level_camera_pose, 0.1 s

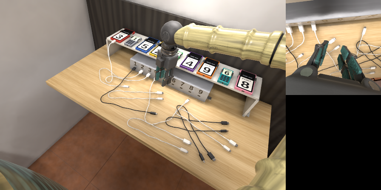R 127 510 585, 0 100 1, 59 1 -81, 40. Camera 1427, 4 73 68, 100 -6 0
R532627396500600501559501419040

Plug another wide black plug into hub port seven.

R539628382500600500531500405040
